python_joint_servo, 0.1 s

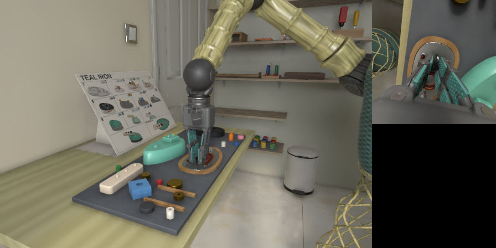R joints 130 18 38 104 -53 -51 -3, 721 -55 44, 0 0 -100, 85 -52 0, 16. Torso joints 511. Camera 830 582 306, -11 -96 -25, -99 11 0
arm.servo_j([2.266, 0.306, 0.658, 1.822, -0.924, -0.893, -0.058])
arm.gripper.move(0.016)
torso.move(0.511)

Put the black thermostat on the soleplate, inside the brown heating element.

arm.servo_j([2.267, 0.305, 0.656, 1.827, -0.926, -0.887, -0.054])
arm.gripper.move(0.010)
